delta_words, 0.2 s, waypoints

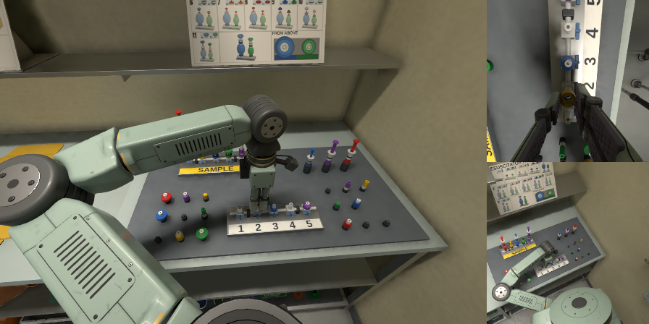R 38 438 332, 0 100 0, 7 0 -100, 21. Base. Camera 535, 0 67 74, 100 0 0

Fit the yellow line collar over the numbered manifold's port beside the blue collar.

R down 8 tipaway 0 close 4 B500500500
